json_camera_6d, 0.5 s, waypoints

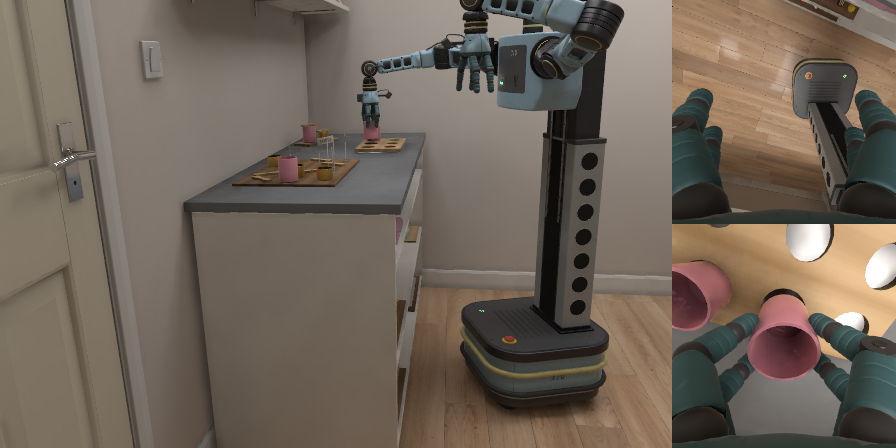R 144 -414 2370, 4 96 27, 14 26 -95, 38, tips 19 -27 131, 19 27 131, -19 29 131, -19 -29 131. L 366 -363 1519, 4 96 27, -14 -26 95, 112, tips 19 66 131, 19 -66 131, -19 -66 131, -19 66 131. Base. Camera 1171, -4 -96 -27
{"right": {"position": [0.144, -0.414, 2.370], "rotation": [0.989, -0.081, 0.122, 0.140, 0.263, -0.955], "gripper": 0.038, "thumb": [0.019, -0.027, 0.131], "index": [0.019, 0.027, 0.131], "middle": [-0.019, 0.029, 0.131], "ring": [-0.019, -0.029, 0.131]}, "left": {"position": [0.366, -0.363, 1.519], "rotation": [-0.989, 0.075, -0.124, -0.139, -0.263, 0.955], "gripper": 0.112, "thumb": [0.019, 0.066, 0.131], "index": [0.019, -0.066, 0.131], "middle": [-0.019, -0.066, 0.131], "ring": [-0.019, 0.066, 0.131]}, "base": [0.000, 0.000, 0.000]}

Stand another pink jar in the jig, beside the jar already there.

{"right": {"position": [0.145, -0.399, 2.374], "rotation": [0.989, -0.076, 0.123, 0.139, 0.263, -0.955], "gripper": 0.023, "thumb": [0.018, -0.018, 0.128], "index": [0.021, 0.014, 0.128], "middle": [-0.017, 0.013, 0.127], "ring": [-0.017, -0.013, 0.127]}, "left": {"position": [0.367, -0.363, 1.519], "rotation": [-0.989, 0.076, -0.124, -0.140, -0.265, 0.954], "gripper": 0.112, "thumb": [0.019, 0.066, 0.131], "index": [0.019, -0.066, 0.131], "middle": [-0.019, -0.066, 0.131], "ring": [-0.019, 0.066, 0.131]}, "base": [0.000, 0.000, -0.001]}
